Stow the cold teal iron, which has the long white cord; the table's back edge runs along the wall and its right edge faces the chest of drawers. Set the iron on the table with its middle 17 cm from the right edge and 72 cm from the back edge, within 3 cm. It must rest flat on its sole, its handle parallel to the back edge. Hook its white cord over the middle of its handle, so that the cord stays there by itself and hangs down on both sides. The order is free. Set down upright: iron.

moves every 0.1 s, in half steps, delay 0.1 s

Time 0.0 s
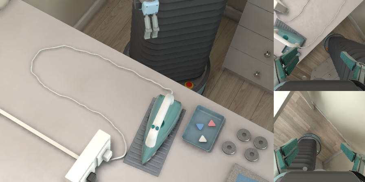C560 R448870634500600500477500597120e503831647 L524822505500600500477500597120e578745487

hold
L497500495499498503500
L480504472497492506500
L458512430492480515500
L444522382487466523500
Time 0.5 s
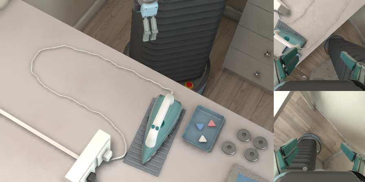C560 R448870634500600500477500597120e503831647 L519823498494600498470501595120e579749485

L453538344481452524500
L483560314478438518500
L525586305476428510500e521632489
L571608326477428499500e518636500
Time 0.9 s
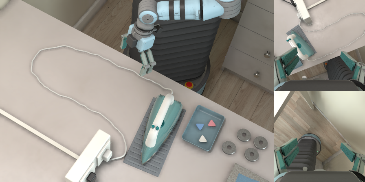C560 R448870634500600500477500597120e503831647 L514833465485598485438503579120e581765482

L603622361477432487500e512624510
L610612409482442480500
L596590451487456480500
L563552478490474485500
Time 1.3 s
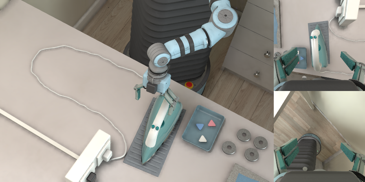C560 R448870634500600500477500597120e503831647 L537860438507596473410517539120e584794484

L526518493
L507504501495498496500
L501500502
hold
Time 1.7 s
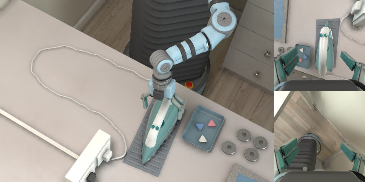C560 R448870634500600500477500597120e503831647 L540863438511595471409522535120e584796485

L500502500498500501481
L500514500497502504500
L500528500498502508460
L498542501497504511460
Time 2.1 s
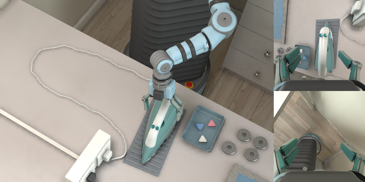C560 R448870634500600500477500597120e503831647 L540865438509595469409520536103e585796485

L496550502496506514460
L496546502496504514479
L497536499495504512500
L498520501
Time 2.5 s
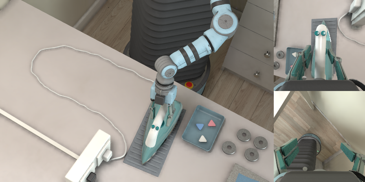C560 R448870634500600500477500597120e503831647 L540876438499594466408512538052e588801487

hold
hold
L500500500500500500460
L500500500500500500460
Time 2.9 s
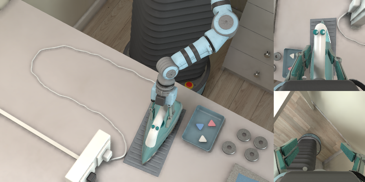C560 R448870634500600500477500597120e503831647 L540876438498594466409512539050e588801488

L500500500500500500460
L500498500500500500472
hold
hold
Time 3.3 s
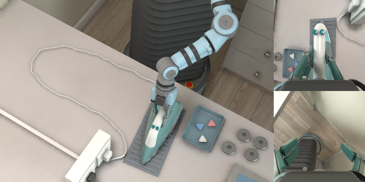C560 R448870634500600500477500597120e503831647 L539877438498594466409512539028e588801488

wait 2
L497486504
L493472513
L482464530
L474466553500504500500
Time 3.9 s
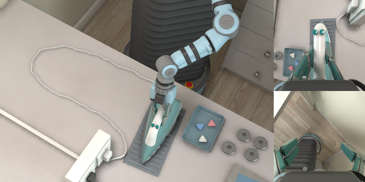C560 R448870633500600500477500597120e503831647 L538874440498594466408512538028e589797486

L463470574501508502500
L455482585501510502500
L452494589504510503500
L450502588504510503500
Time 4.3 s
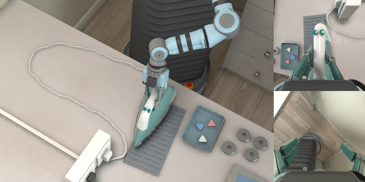C560 R448870634500600500477500597120e503831647 L531870455498594465410514542028e589798486

L450502585502508504500
L450500585502508504500
L457500577504508503500
L462500568503508505500
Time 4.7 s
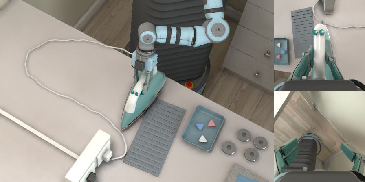C560 R448870633500600500477500597120e503831647 L521872472496594465413514548028e585817496

L472502554
L483504536504504503500
L492500520503502501500
hold
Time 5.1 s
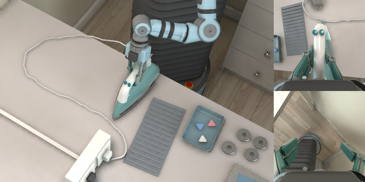C560 R448870634500600500477500597120e503831647 L516875482493594467415512551028e579829505

hold
L500490504
hold
L500492504
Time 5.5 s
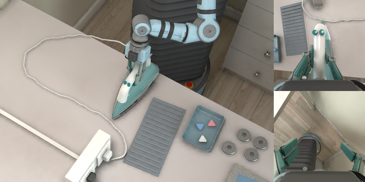C560 R448870633500600500477500597120e503831647 L516874482493594467415512551028e579829505

L500500504
L502508504
L502510504
L502516504500500500534
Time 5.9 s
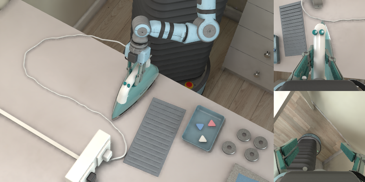C560 R448870633500600500477500597120e503831647 L516878482493594466415512551028e579830507

hold
hold
L502502499
hold
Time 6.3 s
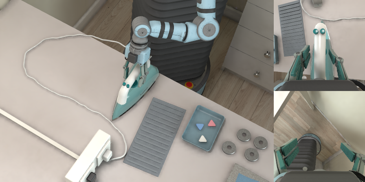C560 R448870634500600500477500597120e503831647 L516878482493594466415512551062e579831508

hold
hold
hold
hold
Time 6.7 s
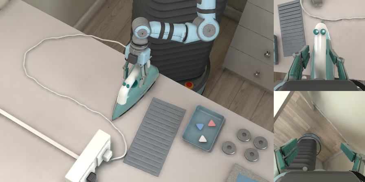C560 R448870634500600500477500597120e503831647 L516879482493594466415512551062e579831508

L498484501
L496468500
L495446498
L490430498500502500500
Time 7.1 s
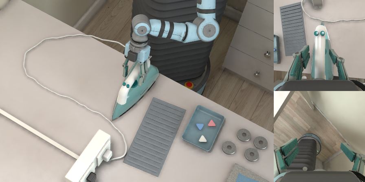C560 R448870634500600500477500597120e503831647 L515874482493594466415512551062e579830506

L474432498498506501500
L452446496497512504497
L429468495495522507500
L412488492492530511496
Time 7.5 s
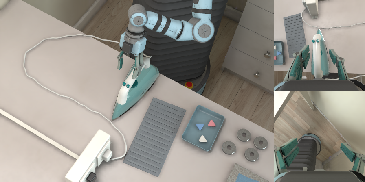C560 R448870634500600500477500597120e503831647 L505860481486593465420510559059e569827503

L408502493490532512500
L406508494489532513500
L409516494487534514500
L411524495488534516496
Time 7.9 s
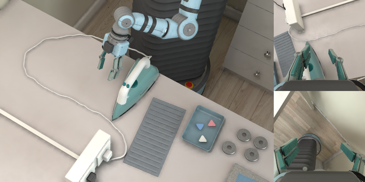C560 R448870634500600500477500597120e504831647 L485862479471589465435509576058e557832511

L414532496488534516500
L416538495488532516500
L416542495488532516500
L419544498490532515497
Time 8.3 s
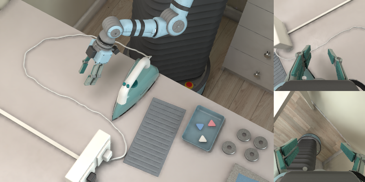C560 R448870634500600500477500597120e504831647 L468870478457584467452510587054e550833516

L424542498490532515500
L427538496490530515500
L449526498492522511500
L469516501493514508500
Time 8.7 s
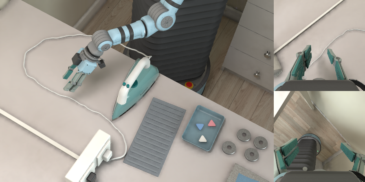C560 R448870634500600500477500597120e504831647 L451880477442577474474512596051e537828519

L486508499497506506500
L497502499
hold
hold
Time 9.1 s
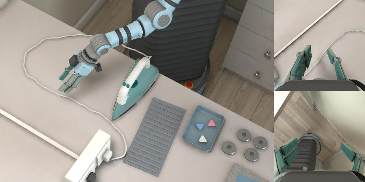C560 R448870634500600500477500597120e503831647 L449880477440576475476513596051e536828519

L500502500
R500510500e500510500 L500510500e500512500
R500526500e500528500 L501526502e500528500
R501542502e500542500 L501542502e500542500
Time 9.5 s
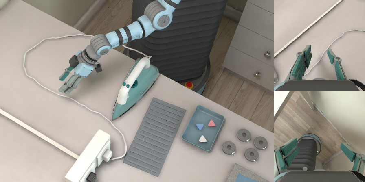C560 R448872634500600500477500597120e503832647 L449882477439575474476513596051e536828519

R500548500e501546502 L500548500e498544501
R500546500e502544499 L499546498e498542501
R500538500e500542500 L500538500e500542500
R500524500e497534499 L500524500e502536499
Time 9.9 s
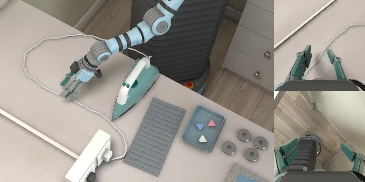C560 R448882634500600500477500597120e504841647 L449893477440575474476513596051e536837519

hold
hold
hold
L501500502
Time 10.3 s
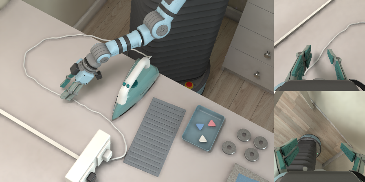C560 R448884634500600500477500597120e503845647 L449894477439575474476513596051e536842519

hold
L500504500
L500512500
L501520502
L500524500
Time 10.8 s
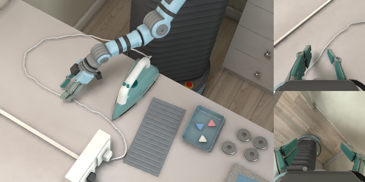C560 R448884634500600500477500597120e503845647 L449896477440575474476513596051e536842519

L500526500
L501524502
L504516503499502498497
L506506506501506493500
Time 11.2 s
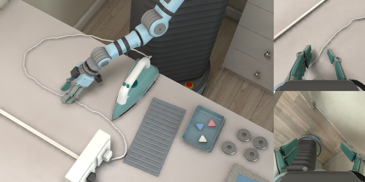C560 R448884634500600500477500597120e503845647 L449902477439575475476513596051e534841520

L511502512503512489491
L518502520505520484500
L520504525504524478494
L523504526503526476500
